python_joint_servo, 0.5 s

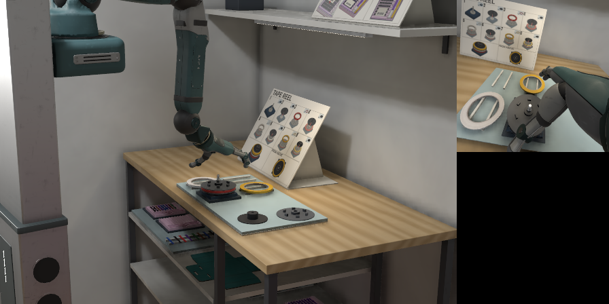R joints -13 84 101 -52 45, 542 144 106, 18 47 -86, 93 -37 -1, 96, tips 15 -36 107, 21 130 108, 4 130 108. Torso joints 937. Camera -561 -1610 675, 53 81 -24, 84 -54 0
arm.servo_j([-0.222, 1.473, 1.770, -0.906, 0.781])
arm.gripper.move(0.096)
arm.move_thumb(0.015, -0.036, 0.107)
arm.move_index(0.021, 0.130, 0.108)
arm.move_middle(0.004, 0.130, 0.108)
torso.move(0.937)

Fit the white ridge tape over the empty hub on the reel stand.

arm.servo_j([-0.342, 1.545, 1.659, -0.985, 0.876])
arm.move_thumb(0.015, -0.021, 0.118)
arm.move_index(0.021, 0.114, 0.120)
arm.move_middle(0.004, 0.115, 0.120)
